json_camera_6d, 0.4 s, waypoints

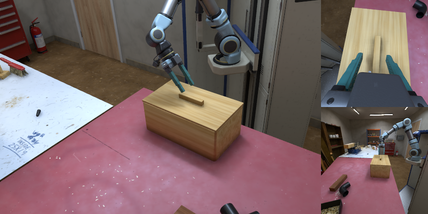R 111 -89 1276, 54 83 9, -64 49 -59, 56. Camera 896, -8 -82 -57
{"arm": {"position": [0.111, -0.089, 1.276], "rotation": [0.540, -0.264, -0.799, -0.642, 0.485, -0.594], "gripper": 0.056}}

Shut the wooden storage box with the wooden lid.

{"arm": {"position": [0.099, -0.159, 1.284], "rotation": [0.544, -0.257, -0.799, -0.641, 0.487, -0.593], "gripper": 0.056}}
